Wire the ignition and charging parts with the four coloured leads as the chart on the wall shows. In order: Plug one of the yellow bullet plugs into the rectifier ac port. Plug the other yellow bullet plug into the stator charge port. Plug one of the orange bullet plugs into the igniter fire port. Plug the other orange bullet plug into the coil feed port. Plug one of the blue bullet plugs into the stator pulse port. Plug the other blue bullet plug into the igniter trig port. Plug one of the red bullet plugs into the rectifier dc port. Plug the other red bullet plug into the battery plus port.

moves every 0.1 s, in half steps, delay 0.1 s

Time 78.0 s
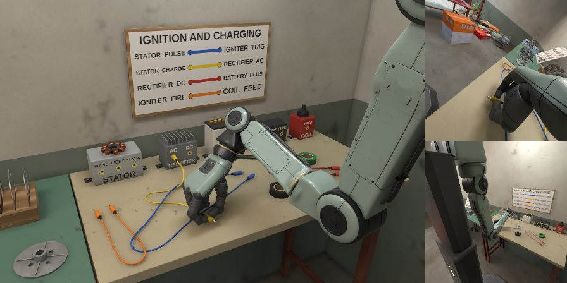C525 R498638431501600494419497441000t522543627i525566630m508553577r487551568e567599387

R473446523502534492500
R465446530502546490500
R461452531502552488500
R463462531501556486500
R468476526499560485500
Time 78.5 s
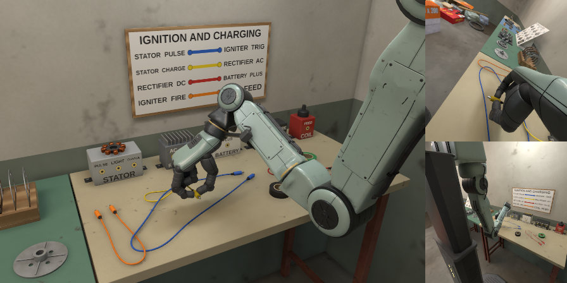C525 R490624438508600494403506477000t522543627i525566630m508554576r487551567e563598390

R475486522498560487500
R480496516496560487500
R483498515496560489500
R483500515494560489500
R482500517492560488500
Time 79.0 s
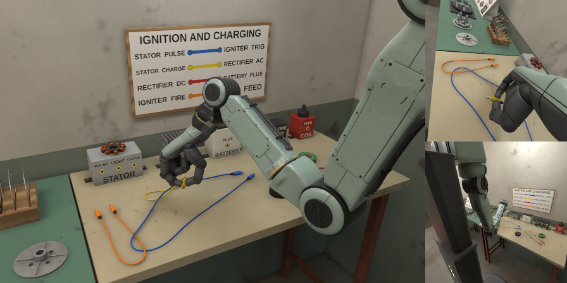C525 R484621443514598484408519533000t522543627i525566630m508554576r487551567e559597391

R480500516492558490500
R483500515489558492500
R483500515489560492500
R483500515489560494500
R481500513487560495500
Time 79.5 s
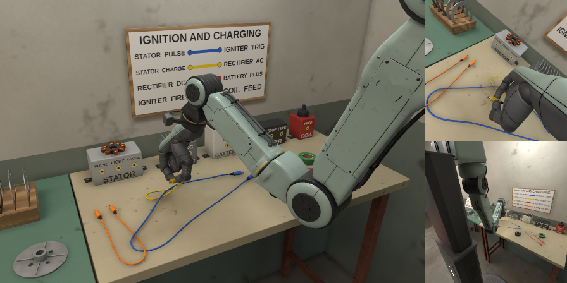C525 R479621446509594467442532575000t522543627i525566630m508554576r487551567e553595393

R481500515486560497500
R483500515486558499500
R483500515485558501500
R483500513487558502500
R481500513487558502500
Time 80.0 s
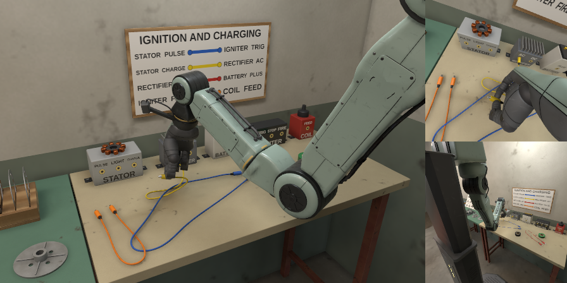C525 R473621450487588454490545589000t522543627i525566630m508554576r487551567e547593397

R481500513487560505500
R481500515488560508500t505523487r500501500
R483500515490558508500
R481500513490558508500
R479502512492558511500
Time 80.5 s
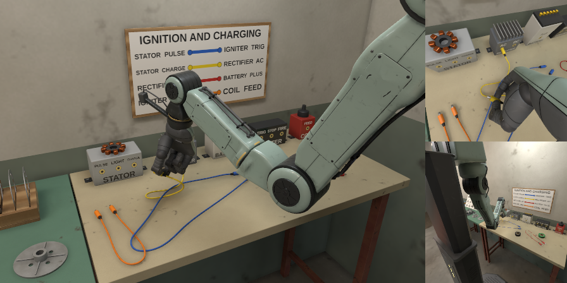C525 R466621454457581461535555575000t522543627i525566630m508554576r487552567e544591399

R476504516492558511500
R471510521493558513500
R464516527495558513500
R459522533497556514500
R456526536498552512500
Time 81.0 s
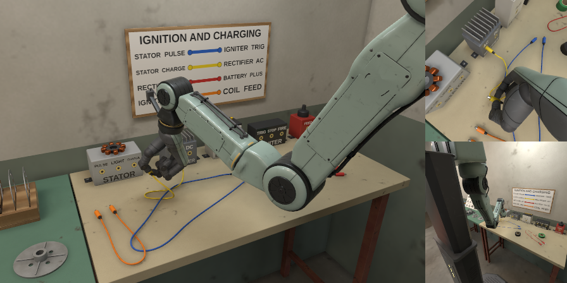C525 R456623461433573487562566543000t522543627i525566630m508554576r487552567e542590400

R463526531498542510500
R473518523500530508500
R487510514501518504500
R495504507
R500500502502502500500
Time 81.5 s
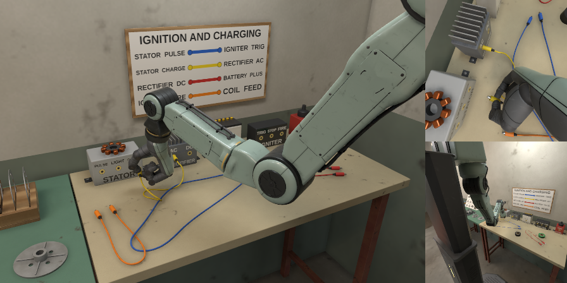C525 R449628468427568507567570523000t522543627i525566630m508554576r487552567e537587401

R500500500
R500500500500500500500
hold
hold
R500500502498498500500
R499502504494496499500
